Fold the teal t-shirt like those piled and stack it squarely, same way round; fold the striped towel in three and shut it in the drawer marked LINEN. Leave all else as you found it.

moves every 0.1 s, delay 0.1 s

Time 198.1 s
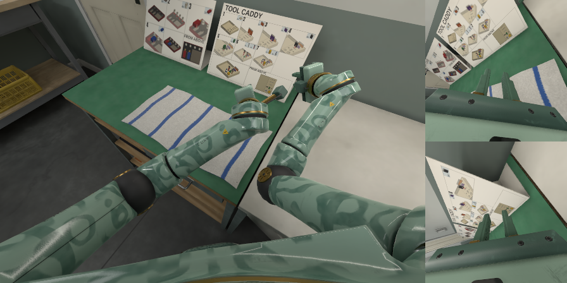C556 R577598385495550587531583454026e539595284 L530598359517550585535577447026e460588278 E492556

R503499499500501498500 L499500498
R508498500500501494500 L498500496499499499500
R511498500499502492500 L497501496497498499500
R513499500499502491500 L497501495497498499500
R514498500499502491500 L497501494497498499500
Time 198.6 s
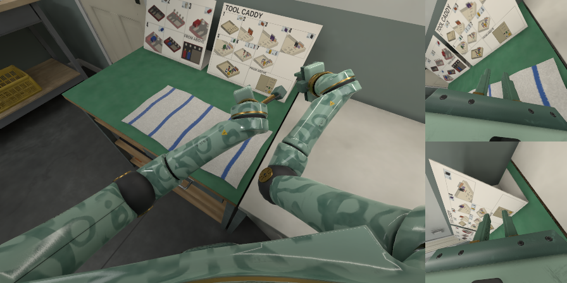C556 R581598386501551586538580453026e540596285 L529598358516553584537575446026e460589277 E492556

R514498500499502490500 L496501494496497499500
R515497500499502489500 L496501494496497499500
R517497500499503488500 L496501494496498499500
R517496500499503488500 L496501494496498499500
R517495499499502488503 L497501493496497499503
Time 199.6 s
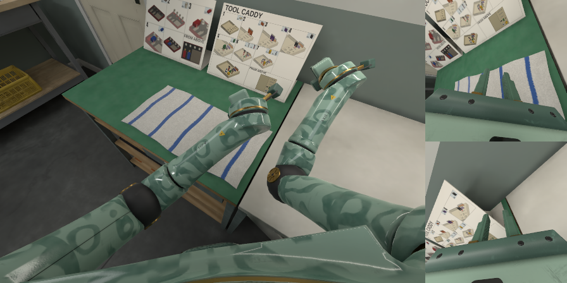C556 R599592386532547582565552445029e546596286 L525600350510564576547565439029e463592272 E492556

R518488499499502484500 L496503491495497499500e500501499
R512491499499502489500 L497502494496498499500e495497507
R504496499500501496500 Le486489518
R500499500 Le481483524
L500500500e481479525
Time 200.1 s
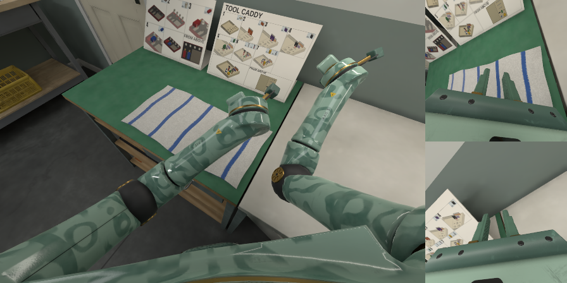C556 R605588386543541580572539442029e548597286 L524601347509568572550560437029e460590275 E492556

Le482476525
R500499499500500499500 L500500499e484474524
R505495499499501494500 L498501496498499500500e489482516
R512488499499502488503 L496502493496497499503e495492506
R516484499498502484500 L497503491494497498500e499500500
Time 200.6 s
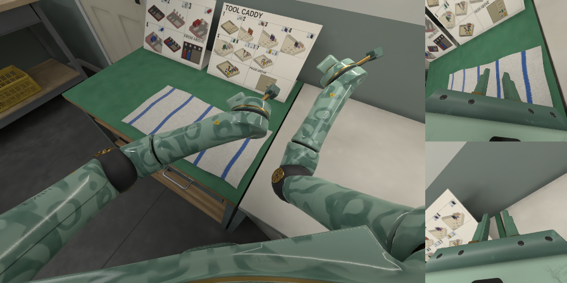C556 R606588385545540580573535441029e549597286 L523601347508569572551559437029e451579287 E492556

R515483499498502483500 L497503490494497498500
R514483499498502482500 L496504490494496498500
R512482499498502482500 L496504490494496499500
R512480498498502482500 L496504489495496499500
R510480498499501482500 L496503489495497498500
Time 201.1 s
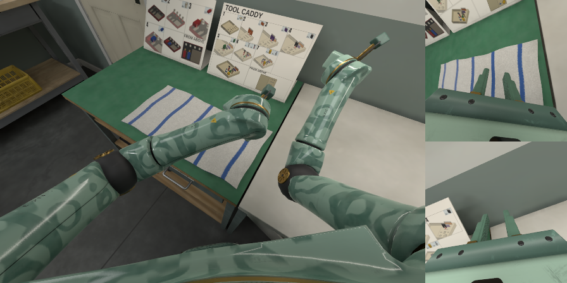C556 R615578385560524576578505437032e554597286 L521604341506577564558550435032e452582285 E492556

R508479499499501481500 L496504490494497498500
R507479499498502481500 L496504490494496499503
R506479500497502482500e504500501 L497504489494496499500
R505479500498501482503e505500500 L497504489494496498500
R502479500498501481500 L497505489495496498500
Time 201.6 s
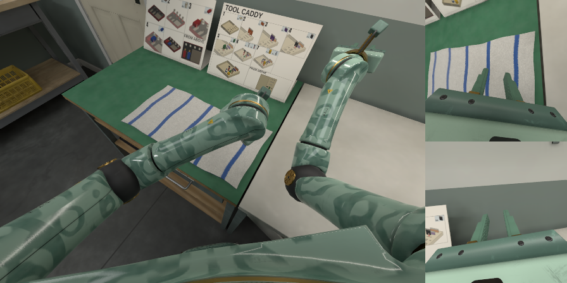C556 R619566385567505574573476436032e558598286 L519606335504583555563540434035e453585282 E492556

R500480500498501481500 L497506489495496498500
R499480500498501482500 L498505489494496499500
R497480500497501482500 L499505488494496499500
R496481501497501482500 L500506488495496498500
R495482501498500482500 L500506488495497498500e502505495
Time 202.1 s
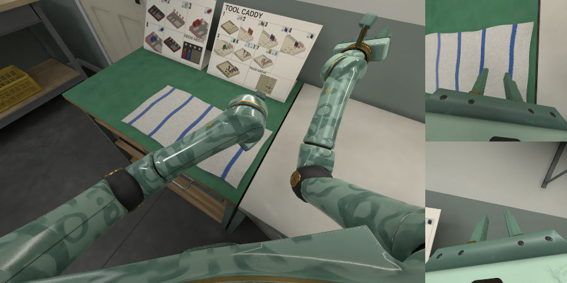C556 R618557386567487573560451437035e561598286 L518609330503588547569532435035e454589278 E492556

R493483501498500482500 L500506488494497499500e503504495
R492484501497501482503 L500507488494496499503
R491485502497500483500 L501507488495496498500
R490486502497500483500 L501507488495497498500
R490487502497500483500 L501506488495497499500e502504495
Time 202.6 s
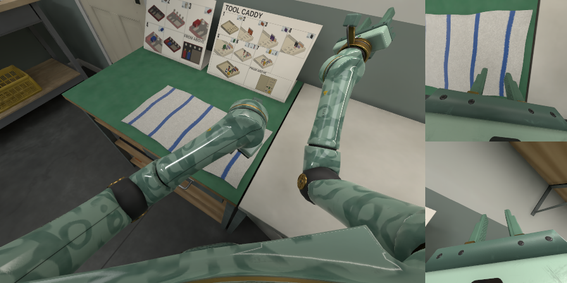C556 R615548387560469574539431439038e566599285 L518613323504592538574523437038e456592275 E492556

R489489502497500484500 L502506488495497499500e500502498
R489490502498500484500 L502507489495497499500e499501500
R488491503498500484500 L501507489495497499500e498501500
R488493503497500485500 L502506489495497498500e497500500
R488493502497500486500 L502506489496497498500e497500500
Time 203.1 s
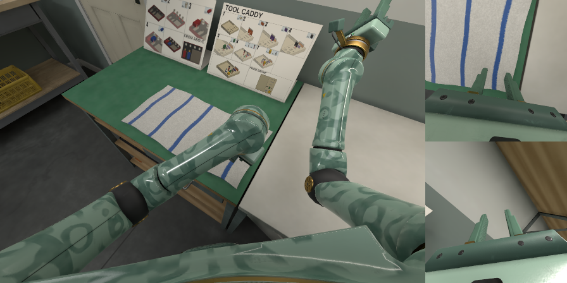C556 R608542389547455576513418444038e571599284 L519617316504596529579515440038e456593273 E492556

R488494502497500487500 L502506489496497499500e497500501
R488496503497500487500e503500499 L502506490496497499500e498499502
R488497503498500487500 L502506491496498499500e499500500
R489497502498500488500 L502505491496498499500
R490498501498500489500 L502505491496498499500
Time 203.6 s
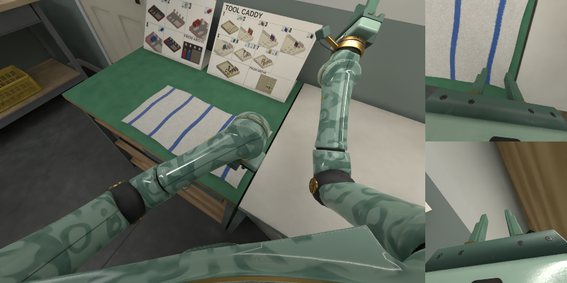C556 R601540390535449578491415448038e574599283 L520621311505597522582508444038e455593273 E492556

R490498501498500490503 L502505492497498499503
R491499502498500491500 L502504493497498499500
R491500502498499491500 L502504493498498499500e497499502
R494500501498499494500 L501503495499499499500e496498504
hold
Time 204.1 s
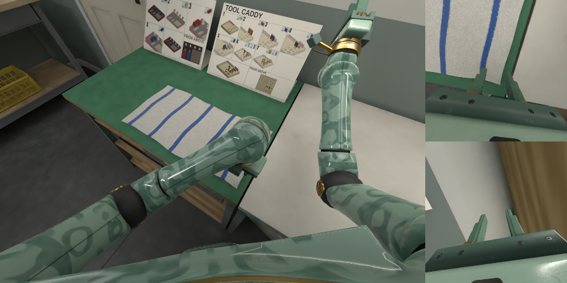C556 R596540391525446581476416452041e577599282 L521623307506598517584504446041e455594273 E492556

hold
hold
hold
hold
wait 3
R496499500500500498500
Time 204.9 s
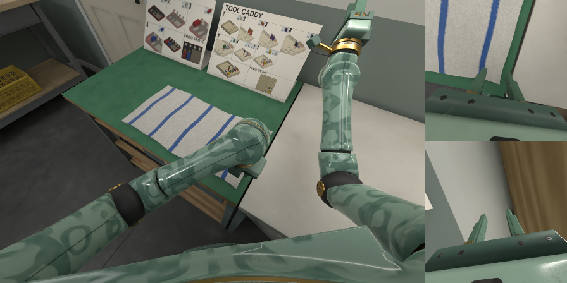C556 R596539391525447581476416452041e577599282 L521623307506598517584504446041e455594273 E492556

R487497502499498493500
R477495504498496488500
R467494504497495483500
R457496504496494478500
R448498504496492472500
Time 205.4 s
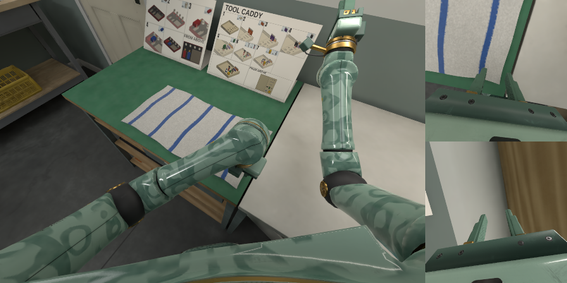C556 R584538393508446584461421453041e577599283 L521623307507598517584504446041e454594273 E492556

R440503502496490467500e509496501
R434510498496489462500e508496502
R430517493497488458500e508496502
R430527489498487455500e509496503
R432537484500486452500e510495503
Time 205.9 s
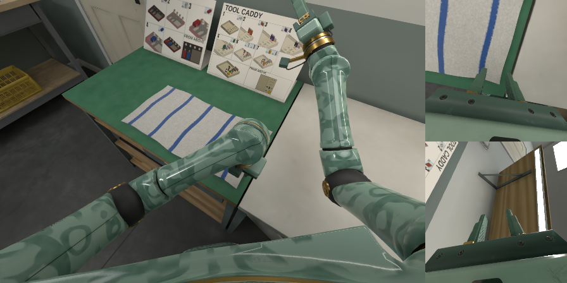C556 R549544392459464583427459446041e581597284 L521623307507598517584504446041e454594273 E492556

R438548479501484449500e510494503
R448556474502483447500e509494503
R460562470503482446500e509494503
R474566468503481447500e510494503
R489566468504480447500e510494504
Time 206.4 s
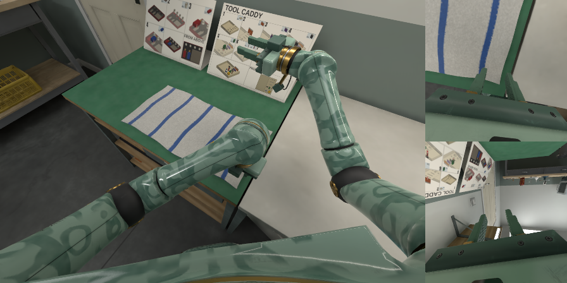C556 R522570381427514566438526426041e584595284 L521623307507598517584504446041e454594273 E492556

R503564468504479447500e509494504
R515558470503478449500e508493504
R525551472503478452500e507493503
R532541475502479455500e507494503
R536533479501480457500e506495503
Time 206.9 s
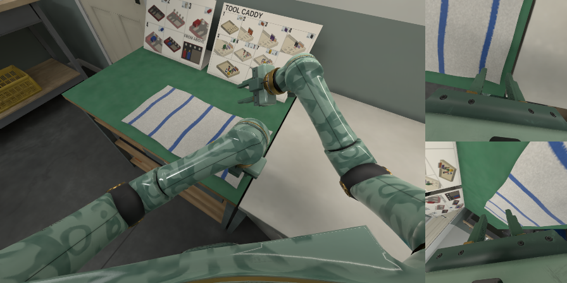C556 R527605362453577542523557421041e589592285 L521623307507598517584504446041e454594273 E492556

R538524484501482461500e505495503
R536516487500484466500e505496502
R533510490499486470500e504496502
R529505492499488474500e503497502
R523502494499490479500e502498501
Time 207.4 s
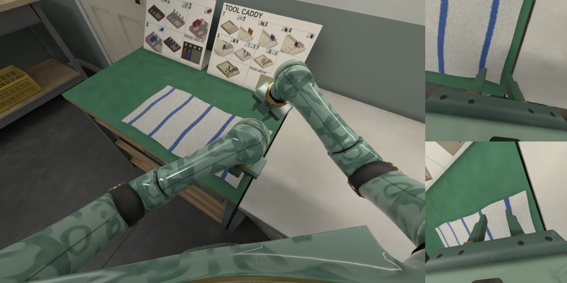C556 R546615355498593536575525439041e592590286 L521623307507598517584504446041e454594273 E492556

R517501497499493485500e501498501
R511500498500496490500e501498501
R506499499500498495500e501500500
R502499499
hold
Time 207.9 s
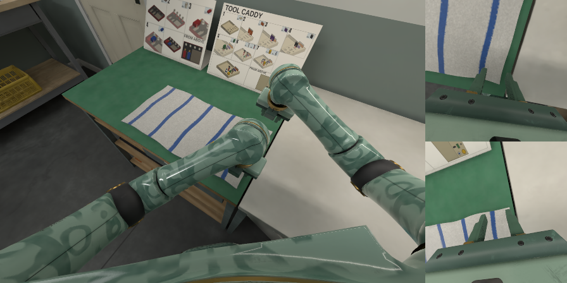C556 R553615354513592536584509447041e593590286 L521623307507598517584504446041e454594273 E492556

hold
hold
R499504496498500501500 L501500500499500500500
R498508493496500502500 L501501499
R498510491494500502500 L501502499499500501500
R498511490493500502500 L501503499
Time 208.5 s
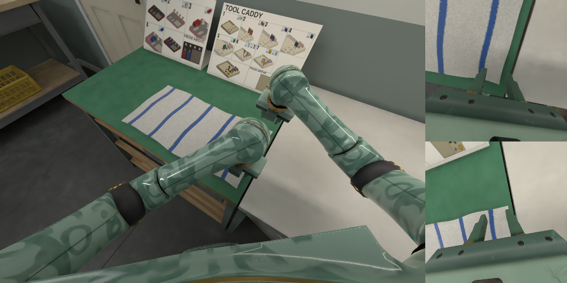C556 R552618352512594532584508446041e593590285 L521624307506599516584503446041e455594273 E492556

R498512489493499503500 L501504499499500501500
R498513489492499503500 L501505499
R498513491492500503500 L501505499499500500500
R497513492492500503500 L500506499499500500500
R498512494495500502500 L500507499
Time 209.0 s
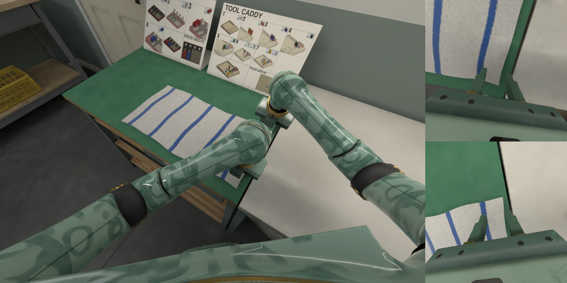C556 R551625346507598518584504446041e592591284 L522626307505599514584503446041e456594273 E492556

R499511496498500501500 L500507499
R500510497 L500507499
R500509498 L500507499
R499508499 L500507499
R499506499 L500506499499500500500
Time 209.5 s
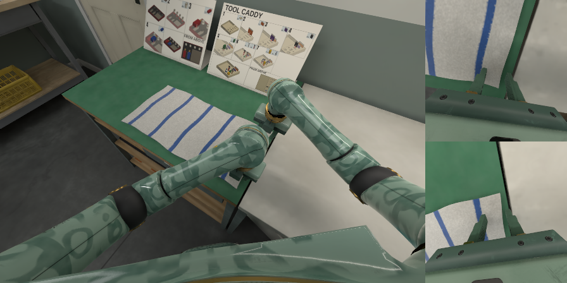C556 R550631345505599515584504446041e592593282 L522631306505599514584503446041e455595272 E492556

hold
hold
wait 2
L499500500
hold
L499499499
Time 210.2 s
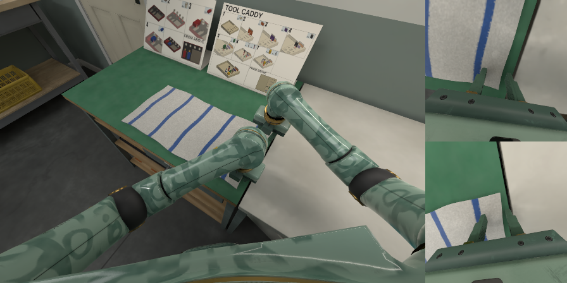C556 R550632344505599515584504446041e592593282 L522632306505599513584503446041e455595271 E492556

hold
hold
hold
R500501500 L500501500
R500502500
R500502500 L500502500
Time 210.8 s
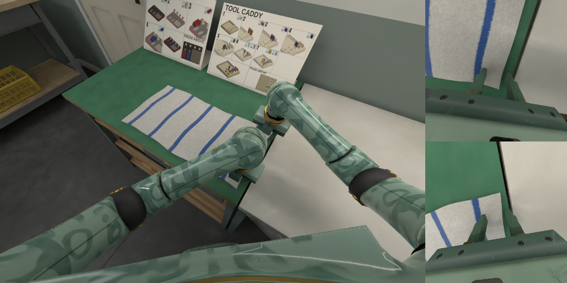C556 R550632345505599515584504446041e592593282 L522632306505599513584503446041e455595271 E492556

R500502500 L500503500
R500503500 L500503500
R500503500 L501502500
R500502500 L500502500
R500502500 L500502500
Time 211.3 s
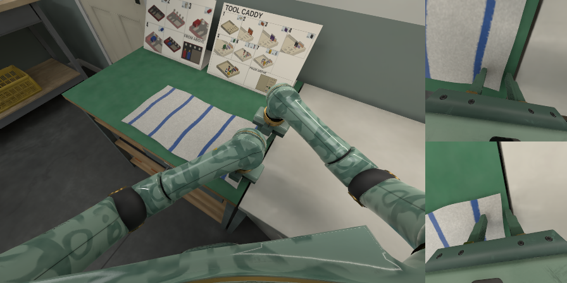C556 R550634345505599515584504446041e592594282 L522634307505599513584503446041e455595271 E492556

R500502500 L500502500
R500502500 L500502500
R500502500 L500503500
R500503500 L500503500
R501503500500499500497 L501503500500500500497
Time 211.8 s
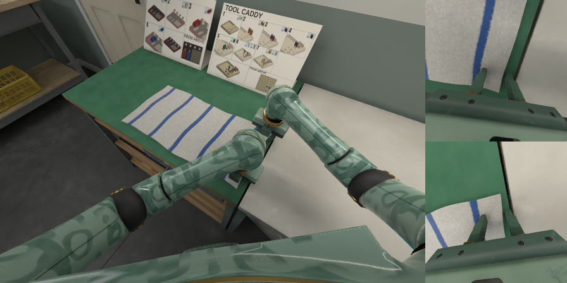C556 R550635345505599515584504446041e592594281 L522635307505599513584503446041e455595271 E492556

R502503500 L501502499
R502503499500500499495 L502502498500500500495
R503503498 L503502498
R504503498499500499493 L504502497499500499494
R505503498 L505502497
